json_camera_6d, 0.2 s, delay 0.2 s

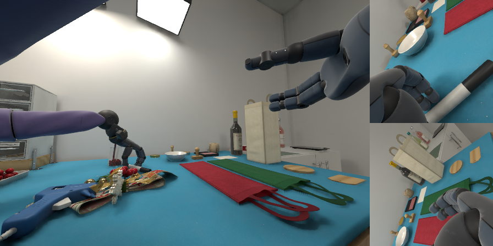R 136 -62 202, -64 13 76, 72 45 53, 83, tips 17 -11 104, 26 92 107, 7 92 107. L -210 171 494, -2 100 -9, -55 -8 -83, 31, tips 16 -17 105, 26 -63 106, 7 -63 106. Camera 145, 0 -100 8
{"right": {"position": [0.136, -0.062, 0.202], "rotation": [0.268, -0.884, 0.383, 0.720, 0.448, 0.530], "gripper": 0.083, "thumb": [0.017, -0.011, 0.104], "index": [0.026, 0.092, 0.107], "middle": [0.007, 0.092, 0.107]}, "left": {"position": [-0.210, 0.171, 0.494], "rotation": [0.836, -0.034, -0.547, -0.548, -0.084, -0.832], "gripper": 0.031, "thumb": [0.016, -0.017, 0.105], "index": [0.026, -0.063, 0.106], "middle": [0.007, -0.063, 0.106]}}

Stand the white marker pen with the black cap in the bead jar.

{"right": {"position": [0.136, -0.062, 0.202], "rotation": [0.269, -0.884, 0.382, 0.720, 0.448, 0.530], "gripper": 0.083, "thumb": [0.017, -0.011, 0.104], "index": [0.026, 0.092, 0.107], "middle": [0.007, 0.092, 0.107]}, "left": {"position": [-0.209, 0.171, 0.494], "rotation": [0.836, -0.034, -0.548, -0.548, -0.083, -0.832], "gripper": 0.019, "thumb": [0.016, -0.023, 0.105], "index": [0.026, -0.056, 0.106], "middle": [0.007, -0.056, 0.106]}}
